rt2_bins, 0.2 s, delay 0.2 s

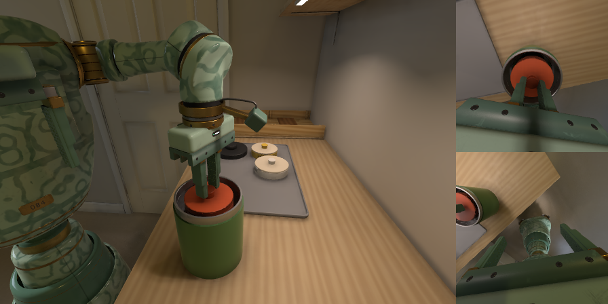R 436 -44 277, 0 0 -100, 0 -100 0, 110. L 519 173 171, 0 0 -100, 0 -100 0, 24. Camera 724 -60 392, -51 74 -45, 83 56 -2

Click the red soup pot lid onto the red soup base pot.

0 128 128 128 128 128 128 0 129 128 113 128 128 128 221
